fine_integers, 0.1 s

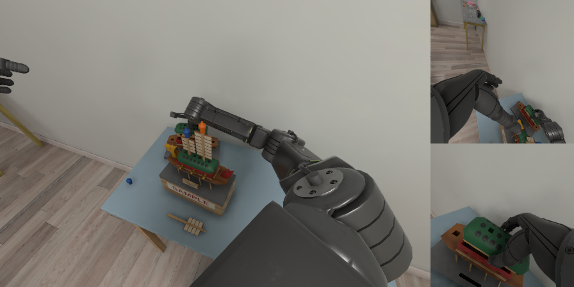R 611 -360 140, 14 16 -98, 70 -72 -2, 55, tips 13 7 104, 20 74 105, 6 74 105, -8 36 47, -18 35 43. L 520 4 541, 10 -81 -58, -88 -35 33, 81, tips 13 10 103, 18 -89 104, 3 -90 105, -11 -90 102, -24 -88 86. Base. Head -42 47. Camera 114 -54 667, 50 -45 -74, -67 -75 0
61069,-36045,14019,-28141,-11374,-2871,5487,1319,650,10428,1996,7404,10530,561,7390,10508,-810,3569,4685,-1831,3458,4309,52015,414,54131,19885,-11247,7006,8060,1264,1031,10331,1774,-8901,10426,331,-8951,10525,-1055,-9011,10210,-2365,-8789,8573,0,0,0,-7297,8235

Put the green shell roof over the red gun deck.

61060,-35912,12809,-28178,-11450,-2849,3992,1312,1899,10351,1946,6832,10540,547,6810,10460,-820,3491,4726,-1803,3466,4324,52009,411,54134,19873,-11250,7018,8060,1264,1031,10331,1774,-8901,10426,332,-8951,10525,-1055,-9011,10210,-2365,-8789,8573,5,21,0,-7297,8235
